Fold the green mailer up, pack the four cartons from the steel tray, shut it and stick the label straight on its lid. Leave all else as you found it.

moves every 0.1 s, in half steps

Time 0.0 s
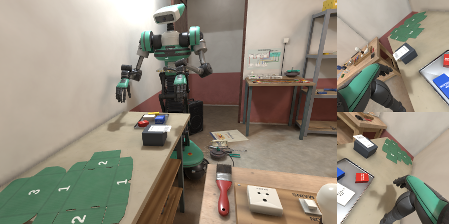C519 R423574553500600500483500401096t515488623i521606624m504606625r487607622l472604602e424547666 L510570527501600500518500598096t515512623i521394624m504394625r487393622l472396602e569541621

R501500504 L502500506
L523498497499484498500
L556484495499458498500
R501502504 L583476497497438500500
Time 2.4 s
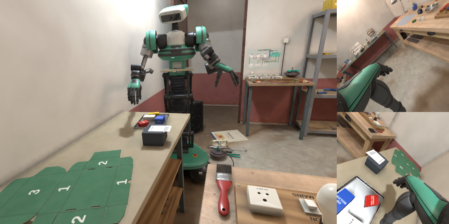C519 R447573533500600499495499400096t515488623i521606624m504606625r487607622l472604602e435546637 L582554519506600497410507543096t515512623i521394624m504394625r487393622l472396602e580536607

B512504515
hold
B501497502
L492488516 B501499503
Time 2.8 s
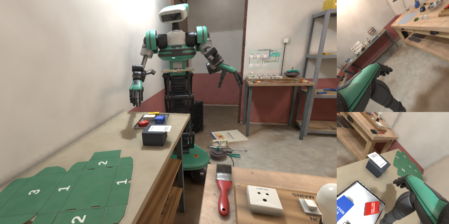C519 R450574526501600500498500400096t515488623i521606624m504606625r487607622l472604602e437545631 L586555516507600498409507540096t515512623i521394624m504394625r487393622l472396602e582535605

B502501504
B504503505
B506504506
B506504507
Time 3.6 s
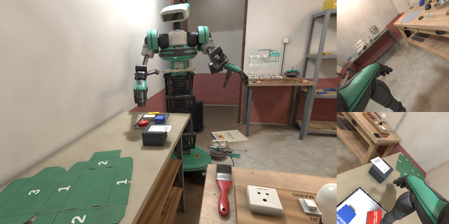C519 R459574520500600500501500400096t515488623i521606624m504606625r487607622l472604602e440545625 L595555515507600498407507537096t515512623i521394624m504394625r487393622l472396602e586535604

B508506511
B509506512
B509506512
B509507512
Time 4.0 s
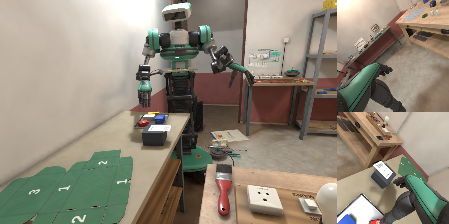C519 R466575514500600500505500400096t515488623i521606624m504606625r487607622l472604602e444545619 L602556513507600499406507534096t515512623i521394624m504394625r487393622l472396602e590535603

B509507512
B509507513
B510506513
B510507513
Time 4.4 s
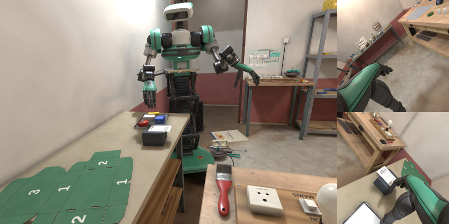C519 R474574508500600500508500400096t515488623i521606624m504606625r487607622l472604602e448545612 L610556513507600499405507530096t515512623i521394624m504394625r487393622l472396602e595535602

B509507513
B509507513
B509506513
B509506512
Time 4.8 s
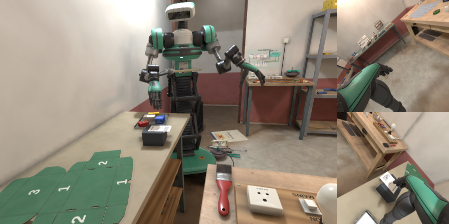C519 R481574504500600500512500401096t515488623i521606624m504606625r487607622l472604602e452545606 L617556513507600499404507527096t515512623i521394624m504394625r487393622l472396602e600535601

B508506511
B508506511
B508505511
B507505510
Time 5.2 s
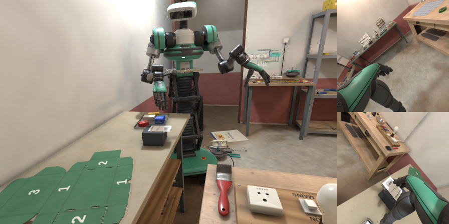C519 R489574499500600500515500401096t515488623i521606624m504606625r487607622l472604602e456545601 L624556512507600499403507524096t515512623i521394624m504394625r487393622l472396602e604535600

B506504508
B506504508
B506503507
B505503506
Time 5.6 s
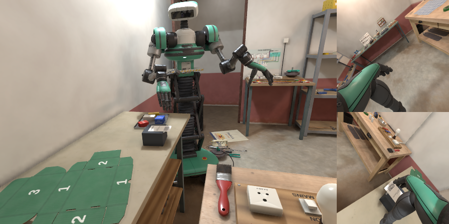C519 R494574496500600500517500401096t515488623i521606624m504606625r487607622l472604602e459545597 L629556512507600499403507522096t515512623i521394624m504394625r487393622l472396602e607535600

B503503505
B502502504
B502502503
hold
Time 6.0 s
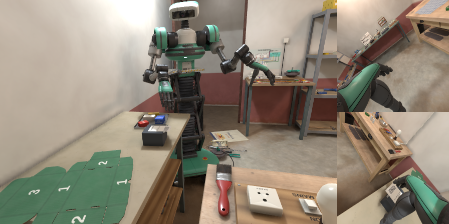C519 R496574495500600500518500402096t515488623i521606624m504606625r487607622l472604602e461545595 L631556512507600499402507521096t515512623i521394624m504394625r487393622l472396602e608535599

hold
hold
hold
hold
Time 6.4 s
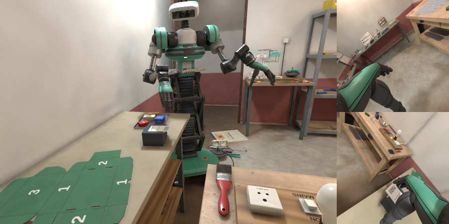C519 R496575495500600500518500402096t515488623i521606624m504606625r487607622l472604602e461545595 L631556512507600499402507521096t515512623i521394624m504394625r487393622l472396602e608535599

hold
hold
hold
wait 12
L502494503498530501500
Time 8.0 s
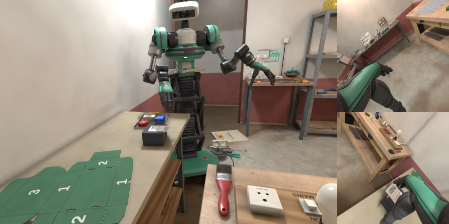C519 R496575495500600500518500402096t515488623i521606624m504606625r487607622l472604602e461545595 L631556512507600499402507521096t515512623i521394624m504394625r487393622l472396602e608535599

L508488507497562500500
L511486511496580498500
L510486510494580499500
L509486508496580501500
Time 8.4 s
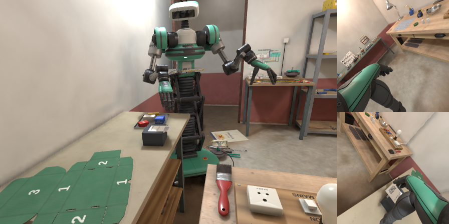C519 R496574495500600500518500402096t515488623i521606624m504606625r487607622l472604602e461545595 L633553514506600494423508563096t515512623i521394624m504394625r487393622l472396602e617539611

L509484508496580501500
L510484507496580501500
L510484507496580501500
L510484507496580501500
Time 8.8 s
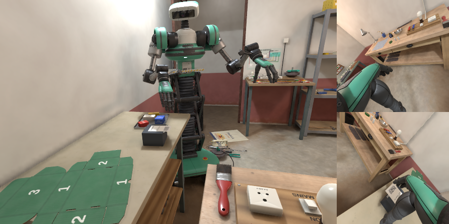C519 R496575495500600500518500402096t515488623i521606624m504606625r487607622l472604602e461545595 L634550515502600491468510594096t515512623i521394624m504394625r487393622l472396602e628538620

L512484509496580501500
L512486509496580501500
L512484506496580501500
L511484504496580501500
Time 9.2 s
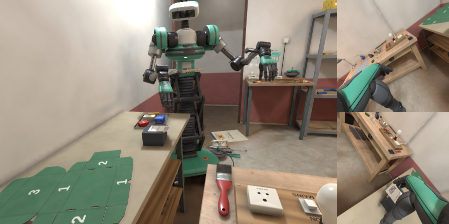C519 R496574495500600500518500402096t515488623i521606624m504606625r487607622l472604602e461545595 L635548516497599489516511598096t515512623i521394624m504394625r487393622l472396602e636532622

L511484504496580501500
L509486506496580501500
L509484506496576501500
L505490504497550500500
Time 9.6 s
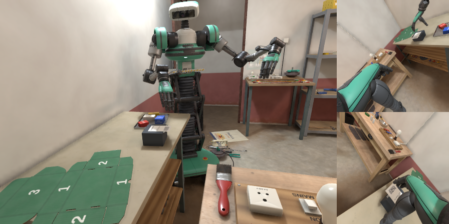C519 R496574495500600500518500402096t515488623i521606624m504606625r487607622l472604602e461545595 L637545517490599490570514570096t515512623i521394624m504394625r487393622l472396602e639524613

hold
L498500501500504500500
hold
hold
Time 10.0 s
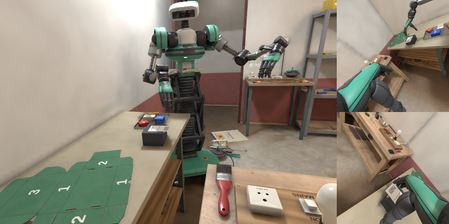C519 R496575495500600500518500402096t515488623i521606624m504606625r487607622l472604602e461545595 L638544518489599491576514563096t515512623i521394624m504394625r487393622l472396602e639522610

hold
B501501501
B501502503
B502502504
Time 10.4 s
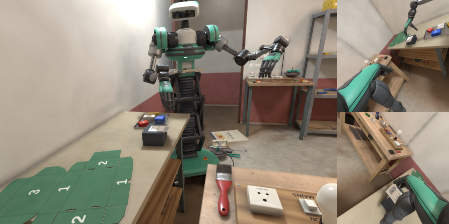C519 R497575494500600500518500402096t515488623i521606624m504606625r487607622l472604602e461545595 L638544518489599491576514564096t515512623i521394624m504394625r487393622l472396602e639522611

L503500500
hold
hold
hold
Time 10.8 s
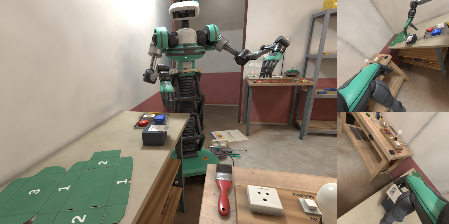C519 R498575494500600500519500402096t515488623i521606624m504606625r487607622l472604602e462545594 L639544518489599491575514564096t515512623i521394624m504394625r487393622l472396602e640522611

hold
hold
hold
hold
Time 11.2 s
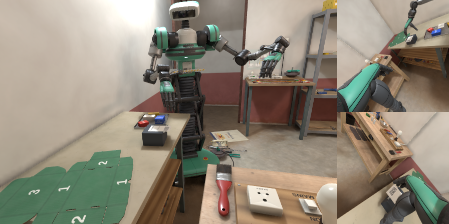C519 R498574494500600500519500402096t515488623i521606624m504606625r487607622l472604602e462545594 L639544518489599491575514564096t515512623i521394624m504394625r487393622l472396602e640522611

hold
hold
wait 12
B501500495
B503501484
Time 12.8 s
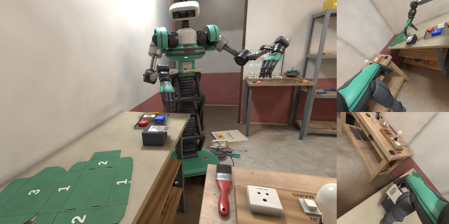C519 R498574494500600500519500402096t515488623i521606624m504606625r487607622l472604602e462545594 L639544518489599491576514564096t515512623i521394624m504394625r487393622l472396602e640522610

B505502467
B507504451
B510504438
B512505429
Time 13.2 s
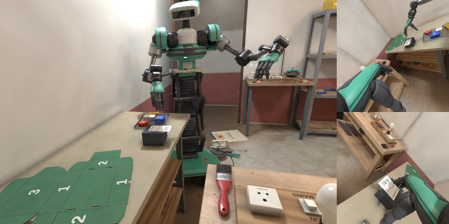C519 R482574497500600500506500400096t515488623i521606624m504606625r487607622l472604602e459545601 L625544503488599492583514554096t515512623i521394624m504394625r487393622l472396602e637522595

B512504425
B512504425
B511504429
B510504438
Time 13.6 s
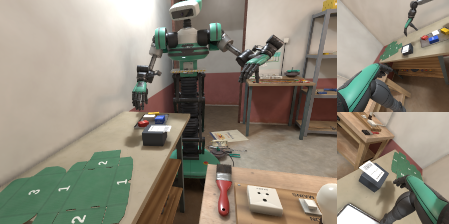C519 R456575506500600500486500401096t515488623i521606624m504606625r487607622l472604602e455545613 L598544482487599495592514536096t515512623i521394624m504394625r487393622l472396602e629522570

B507503450
B505502466
B503502482
B501503491
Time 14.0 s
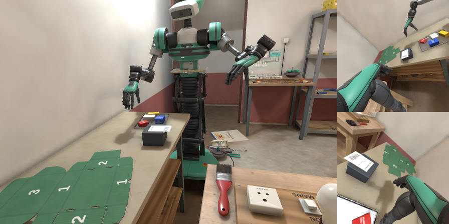C519 R444575513501600500475500403096t515488623i521606624m504606625r487607622l472604602e454545619 L582544474486599496596514526096t515512623i521394624m504394625r487393622l472396602e622522558

B500508488
B500516476
B501524464
B502530453
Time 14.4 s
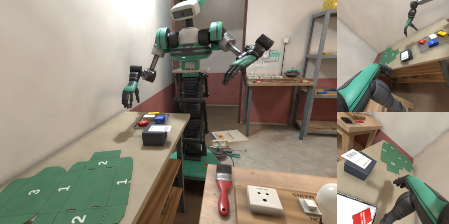C519 R443575517501600500471500404096t515488623i521606624m504606625r487607622l472604602e459545622 L578544472486599496597514521096t515512623i521394624m504394625r487393622l472396602e623522552

B502536443
B503542434
B504546427
B504550422
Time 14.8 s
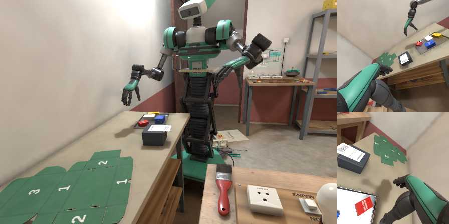C519 R440575528501600500456500410096t515488623i521606624m504606625r487607622l472604602e474545631 L567544462486599499599514505096t515512623i521394624m504394625r487393622l472396602e624522533

B504552418
B505554415
B505554414
B505554415
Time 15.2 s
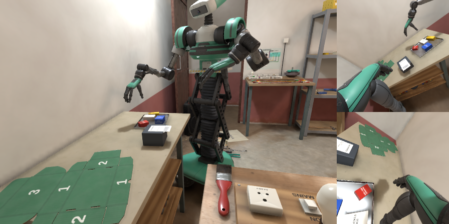C519 R440574546500600500436500423096t515488623i521606624m504606625r487607622l472604602e497545637 L548544452486599502597514483096t515512623i521394624m504394625r487393622l472396602e619522507

B504552418
B505549422
B504545428
B503541435
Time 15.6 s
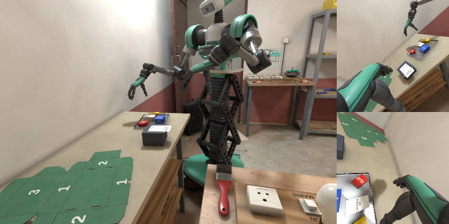C519 R443574563500600500419500441096t515488623i521606624m504606625r487607622l472604602e518545639 L525544446487599506590514459096t515512623i521394624m504394625r487393622l472396602e609522485

B502536444
B501530454
B501522465
B500515476
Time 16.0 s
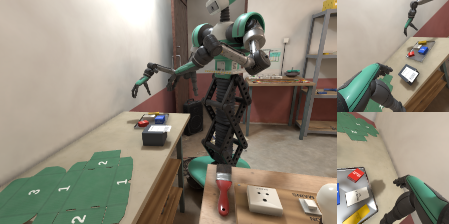C519 R447574572500600500412500453096t515488623i521606624m504606625r487607622l472604602e532545637 L512544445488599508584514447096t515512623i521394624m504394625r487393622l472396602e601522472

B500508487
B501506496
B503513501
B505526503
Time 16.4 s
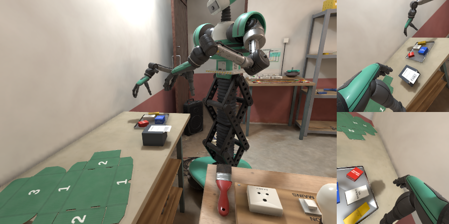C519 R448575574500600499411500455096t515488623i521606624m504606625r487607622l472604602e534545635 L510544445488599507582514445096t515512623i521394624m504394625r487393622l472396602e600522469

B506539504
B508549505
B510557505
B511562505
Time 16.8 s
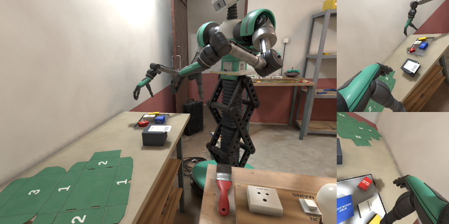C519 R454574553500600500411500454096t515488623i521606624m504606625r487607622l472604602e539545617 L517544425488599508583514446096t515512623i521394624m504394625r487393622l472396602e606522451

B512563505
B511562506
B511558506
B509552505
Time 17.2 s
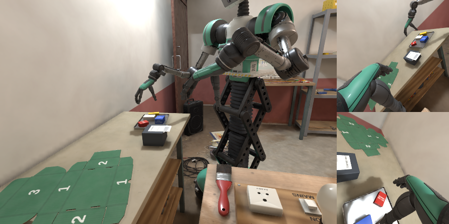C519 R460575529500600500412500452096t515488623i521606624m504606625r487607622l472604602e546545591 L526544402488599508584514447096t515512623i521394624m504394625r487393622l472396602e616522427

B508543504
B506533503
B504520502
hold
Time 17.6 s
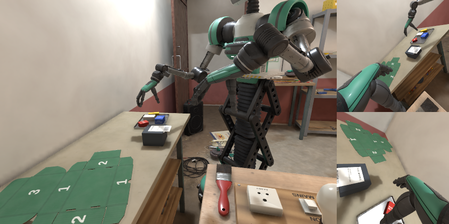C519 R466574511500600500413500451096t515488623i521606624m504606625r487607622l472604602e549545577 L533545384487599508584515448096t515512623i521394624m504394625r487393622l472396602e621522413

hold
hold
hold
hold
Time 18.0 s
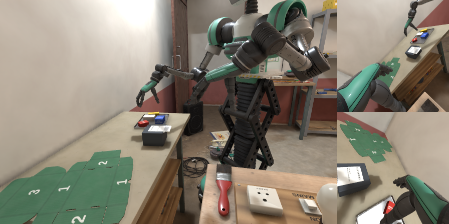C519 R465575512500600499413500452096t515488623i521606624m504606625r487607622l472604602e549545577 L532544385488599507584514448096t515512623i521394624m504394625r487393622l472396602e621522413

hold
hold
hold
hold
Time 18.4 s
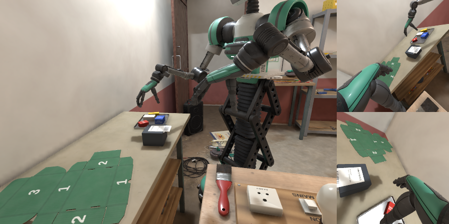C519 R466574511500600500413500451096t515488623i521606624m504606625r487607622l472604602e549545577 L532544384488599507584514448096t515512623i521394624m504394625r487393622l472396602e621522413

B501500500
B504503500
B509506500
B516511500
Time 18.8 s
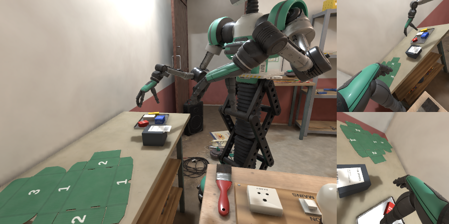C519 R465574510500600499413500451096t515488623i521606624m504606625r487607622l472604602e549545575 L532544384488599507584514448096t515512623i521394624m504394625r487393622l472396602e620522411

B523514501
B528518501
B533521500
B537524500
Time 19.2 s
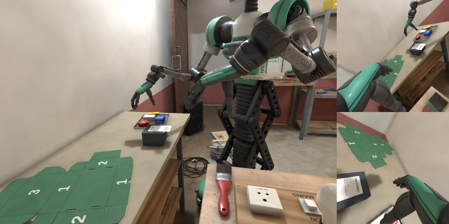C519 R459575499500600500413500451096t515488623i521606624m504606625r487607622l472604602e543545564 L526544372488599507584514448096t515512623i521394624m504394625r487393622l472396602e614522400

B540526500
B541527501
B543528501
B543528501
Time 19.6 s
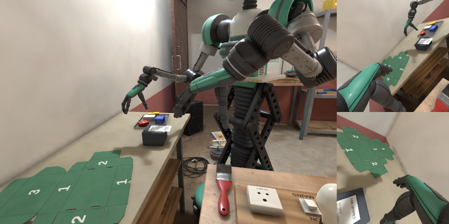C519 R451574483500600500413500451096t515488623i521606624m504606625r487607622l472604602e533545547 L518544357488599507585514449096t515512623i521394624m504394625r487393622l472396602e605522383

B543527500
B541526500
B538525501
B534522501
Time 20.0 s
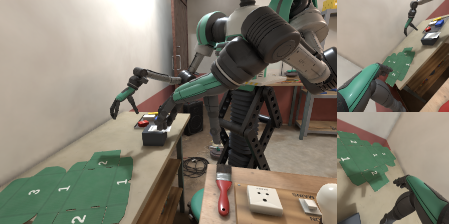C519 R440575463500600500413500451096t515488623i521606624m504606625r487607622l472604602e524545529 L507544336488599507585514449096t515512623i521394624m504394625r487393622l472396602e596522366

B529519501
B525516500
B519513500
B513508500
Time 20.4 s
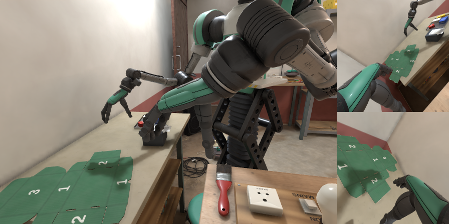C519 R434575452500600500413500451096t515488623i521606624m504606625r487607622l472604602e518545518 L501545325488599507585514449096t515512623i521394624m504394625r487393622l472396602e590522355

hold
hold
hold
hold
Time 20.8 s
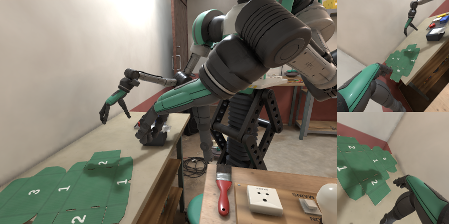C519 R434574451500600500413500451096t515488623i521606624m504606625r487607622l472604602e517545517 L501544324488599507585514449096t515512623i521394624m504394625r487393622l472396602e589522353

hold
hold
hold
hold
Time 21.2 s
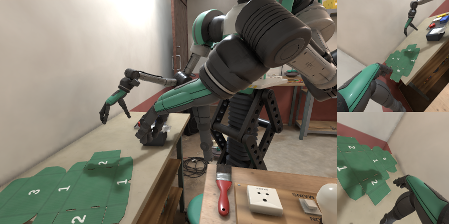C519 R433575450500600500413500451096t515488623i521606624m504606625r487607622l472604602e517545517 L501544324488599507585514449096t515512623i521394624m504394625r487393622l472396602e589522353

hold
hold
B500500509
B500500525
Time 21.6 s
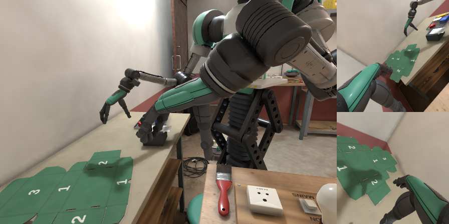C519 R434574450500600500413500451096t515488623i521606624m504606625r487607622l472604602e517545516 L502544324488599507585514449096t515512623i521394624m504394625r487393622l472396602e590522353

B500500542
B500500549
B500500544
B500500527
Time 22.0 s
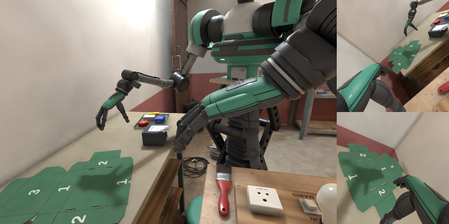C519 R436575434500600500419500441096t515488623i521606624m504606625r487607622l472604602e510545508 L517544316487599506590514459096t515512623i521394624m504394625r487393622l472396602e603522355

hold
hold
hold
hold
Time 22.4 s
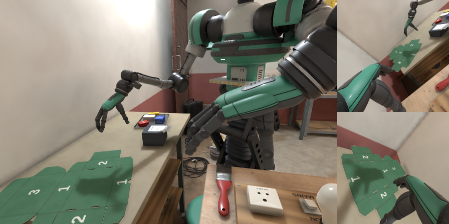C519 R437575430500600500421500439096t515488623i521606624m504606625r487607622l472604602e510545507 L521544314487599505591514461096t515512623i521394624m504394625r487393622l472396602e605522356

hold
hold
L498498501
L488498504500498500500
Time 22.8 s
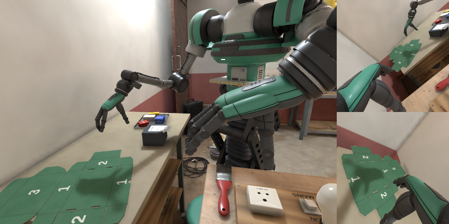C519 R437574430500600500421500439096t515488623i521606624m504606625r487607622l472604602e510545507 L521544314487599505591514461096t515512623i521394624m504394625r487393622l472396602e605522356

L473496511500496500500e490496497
L455494517500494500500e486490495
L440490523500492500500e481486495
L424486533498490501500e474482495
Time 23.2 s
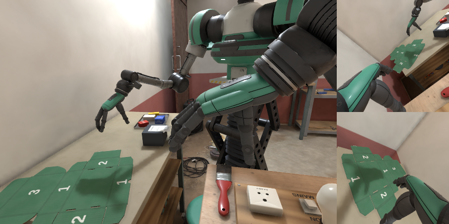C519 R437575430500600500421500439096t515488623i521606624m504606625r487607622l472604602e510545507 L515543316487599505592514464096t515512623i521394624m504394625r487393622l472396602e602520355

L412484540498488501500e470478493
L401484548498486504500e467476493
L397484556499484506500e464474492
L395482563500484507500e464470495
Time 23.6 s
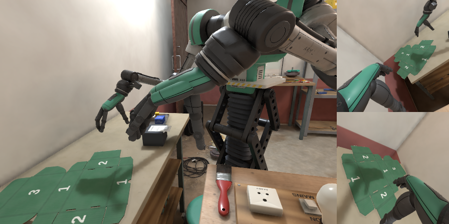C519 R437575430500600500421500439096t515488623i521606624m504606625r487607622l472604602e510546507 L494540326485599503595515474096t515512623i521394624m504394625r487393622l472396602e595515354

L397482566499484508500e461464495
L403486567500484510500e464462495
L408490568500484513500e466460496
L419494565501484512500e468458497
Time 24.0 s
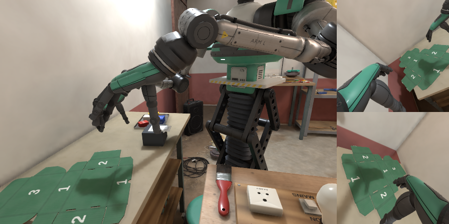C519 R437575430500600500421500439096t515488623i521606624m504606625r487607622l472604602e510545507 L474538339479598501597521484096t515512623i521394624m504394625r487393622l472396602e587508353

L428496560503486513500e470458497
L440498553503488513500e473458498
L450502546503490513500e479460499
L461500538503492513500e483458498
